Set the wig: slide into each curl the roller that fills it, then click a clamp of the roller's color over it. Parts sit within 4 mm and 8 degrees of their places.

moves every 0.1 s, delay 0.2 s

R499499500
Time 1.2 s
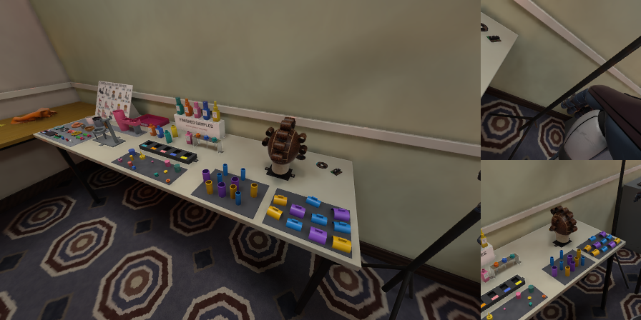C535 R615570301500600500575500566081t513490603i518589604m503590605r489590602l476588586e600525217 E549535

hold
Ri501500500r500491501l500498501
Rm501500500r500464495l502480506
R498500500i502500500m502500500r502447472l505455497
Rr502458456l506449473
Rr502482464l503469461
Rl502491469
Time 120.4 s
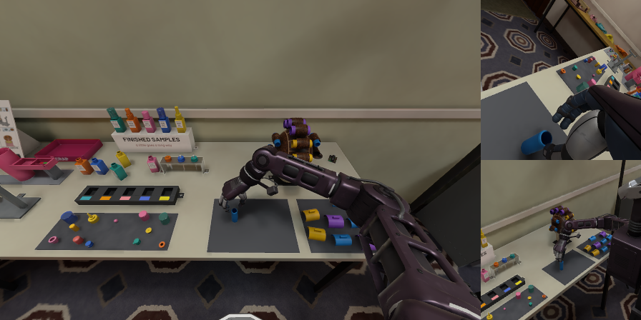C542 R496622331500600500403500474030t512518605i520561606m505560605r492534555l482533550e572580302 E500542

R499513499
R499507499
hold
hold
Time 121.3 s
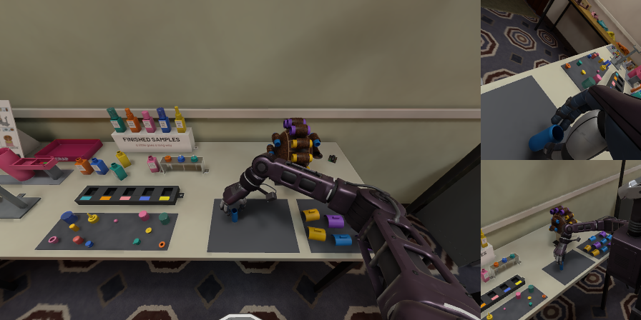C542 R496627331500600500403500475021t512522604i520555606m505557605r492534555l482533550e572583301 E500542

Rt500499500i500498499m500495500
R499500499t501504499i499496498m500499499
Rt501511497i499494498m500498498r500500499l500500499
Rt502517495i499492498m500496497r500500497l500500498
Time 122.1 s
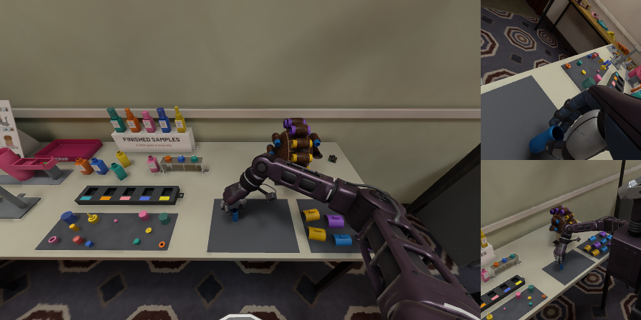C542 R496627331500600500403500475014t512525604i521551606m505552605r492534553l483533548e572583301 E500542

R508479500505496496500
R517482501510493492500r500500498l500500498e512475503
R522489501513491490500e515471502
R524495501514490490500e515476499
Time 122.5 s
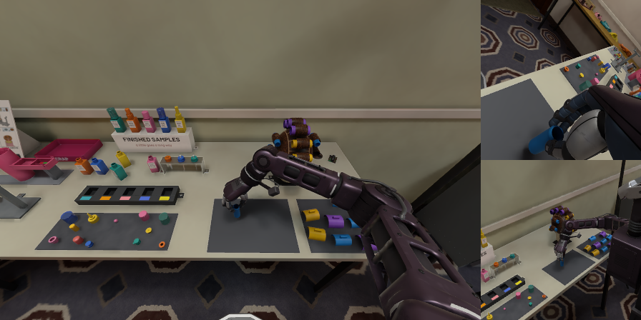C542 R500620331505600507405507470014t512524604i521550606m505552605r492534550l482533546e574577302 E500542

R525499502514490489500r500501498l500501498e513479498
R526500502513490488500e515479496
R527500502513490489500
R528500502513489489500
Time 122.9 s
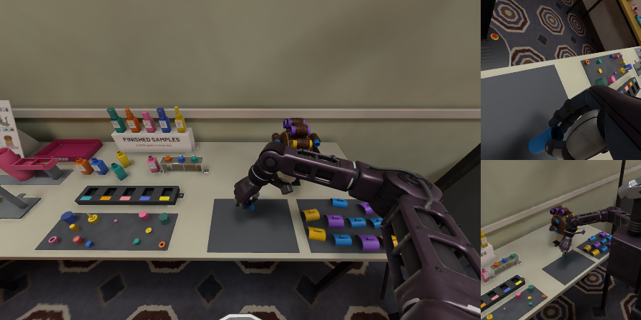C542 R509619333516595526411526462014t512524604i521550606m505552605r492534549l482534544e579569302 E500542

R528500503512489488500r499501499l500501499e513483494
R528500503512489488500e512481494
R528500503512489488500
R529500503512489488500
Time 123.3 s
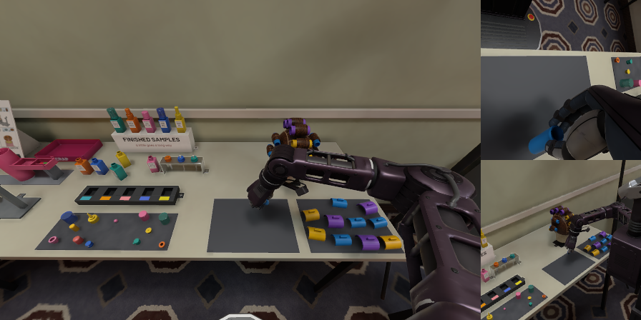C542 R522618335526585546424547455014t512524604i521550606m505552605r491535547l482535543e585563299 E500542

R529499504512489488500
R530499504512489488500e513491489
R529498504511489487500e514486489
R529498504511489487500e513490488
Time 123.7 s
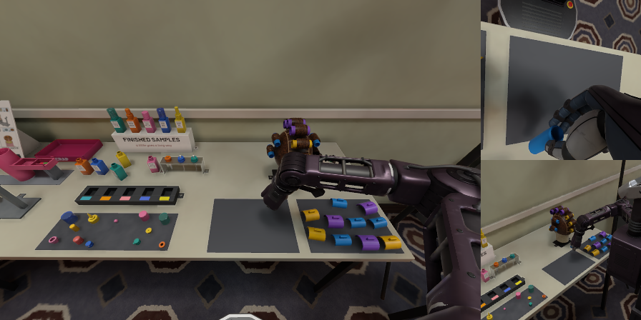C542 R534618337530571564441566454014t512524604i521550606m505552605r491535547l482535542e591559295 E500542

R528497505511489487500e514493487
R528496505510489487500e514496487
R528495505510489486500
R527495505510489486500
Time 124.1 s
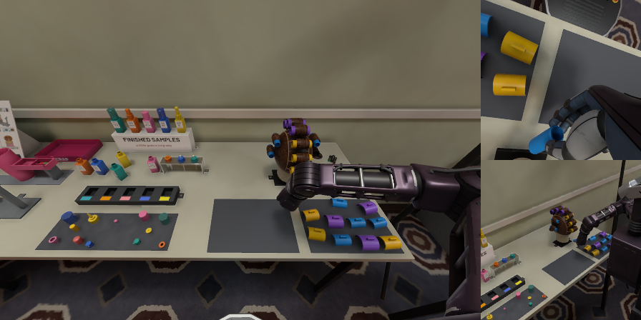C542 R547617340529554579462582458014t512524604i521550606m505552605r491535547l482535542e596555290 E500542

R525494506510490486500
R524494507510490486500
R523493508510489486500
R522492508510489486500
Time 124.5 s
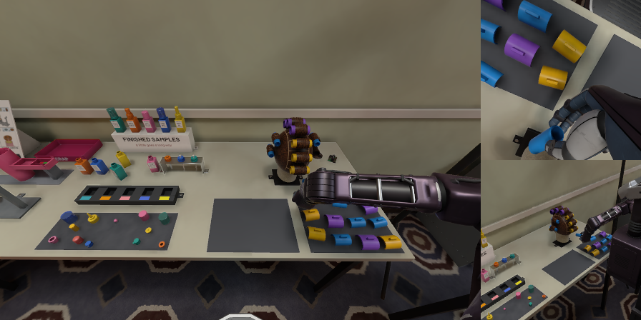C542 R559613343525534591488594468014t512524604i521550606m505552605r491535547l482535542e603554283 E500542

R520491510510489486500
R518491511510490486500
R516491514510490486500
R513490516510490486500
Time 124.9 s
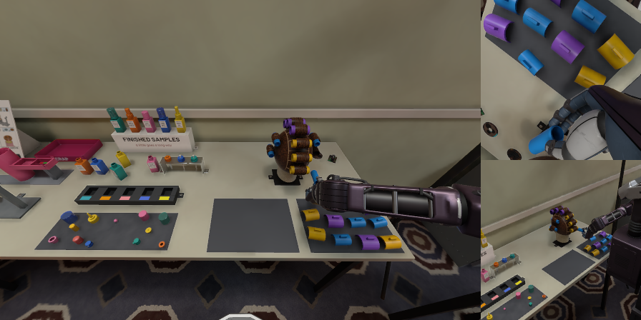C542 R567610347516519597509598480014t512524604i521550606m505552605r491535547l482535542e606554278 E500542

R510490518509490486500t503515495i497490496r500501500
R507491519508491488500
R504494517505494493500
R501497512502498497500
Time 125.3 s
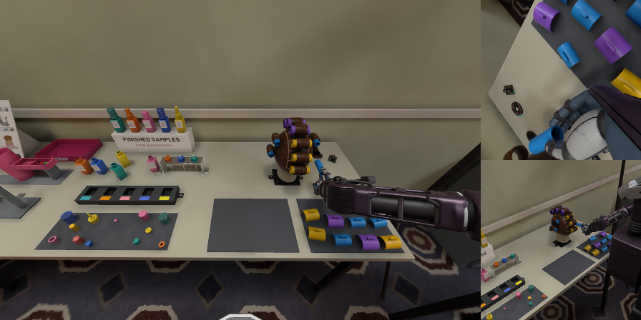C542 R572606354504503600530595496014t512524604i520550606m505552605r491536547l482535542e607555276 E500542

R499499506
hold
hold
hold
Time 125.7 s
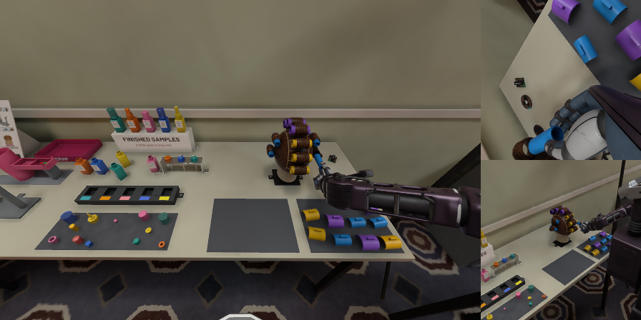C542 R573605359500500600534594500014t513524604i520551606m505552605r491536547l482535542e607555277 E500542

R499498502499502500500
R498498506498504500500
R498498510
R499499512
R499499516
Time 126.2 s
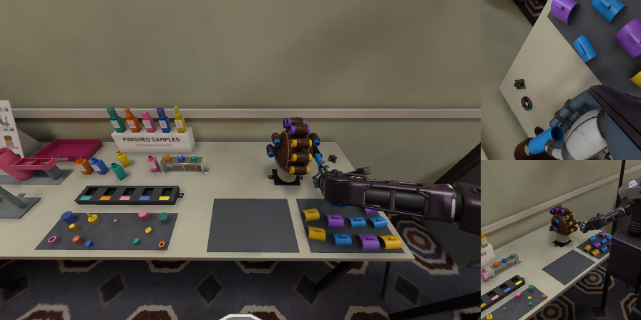C542 R572604361504502600534594497014t513524604i520551606m505552605r491536547l482535542e606555279 E500542

R499500520
R499500521
R499499521
R499499517t501515496m500494497
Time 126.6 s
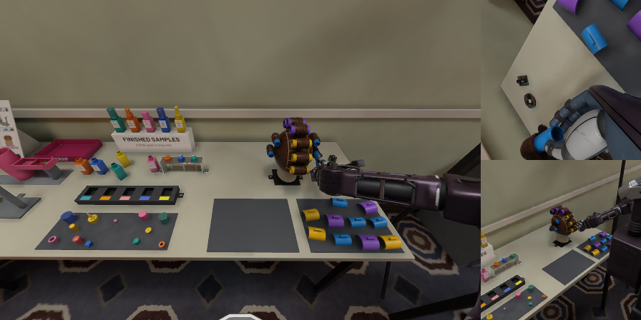C542 R573604369504502600534594497014t513524604i520551606m505552605r491536547l482535542e602554284 E500542

R499499511
R499499505
hold
R499499502
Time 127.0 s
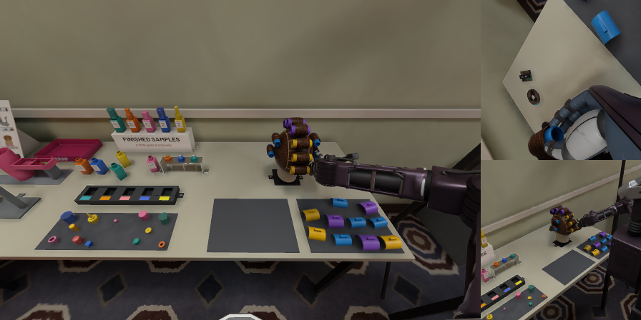C542 R573604374504502600534594497015t512524604i520550606m505551604r491536547l482535542e599554287 E500542

hold
Rt501512497i499494498m500497499
Rt500504499i500498499m500499499
Rt500499500i500501500m500501500
Rt500497500i500503500m500503500
Rt500496500i500505500m500505501
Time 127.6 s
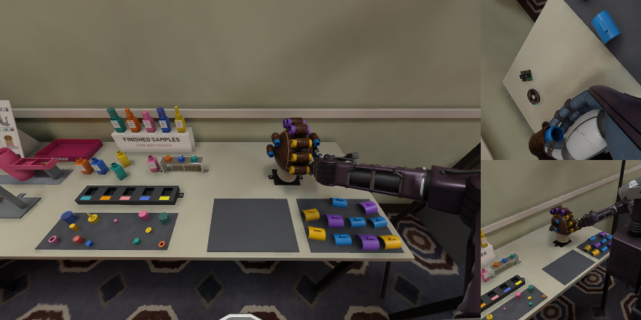C542 R573604375504502600534594497017t512522605i520551605m505552604r491536547l482535542e599554287 E500542

Rt500496500i500510500m500508501r500498502l500499503
Rt500499500i500510500m500509502r500499503
Rt500501500i500504500m500509503r500498505l501498505
R499500498m500502501r500500504l500499502
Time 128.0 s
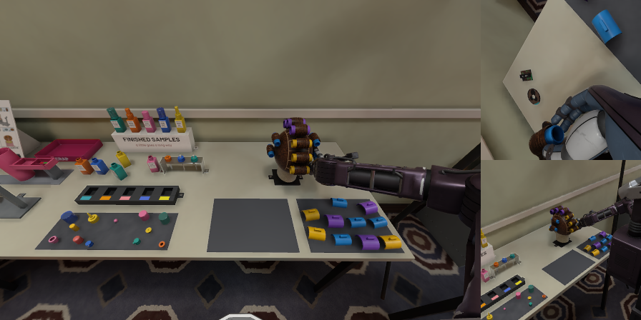C542 R573604375504502600534594497026t512518605i520558605m505556604r491535548l481534544e599554287 E500542

R500500489500500501500i500498500m500498500r500500502l500500501
R501501479501501502500r500500502l500500501
R506505469503504508500
R511510463505507513500r500500502l501500501
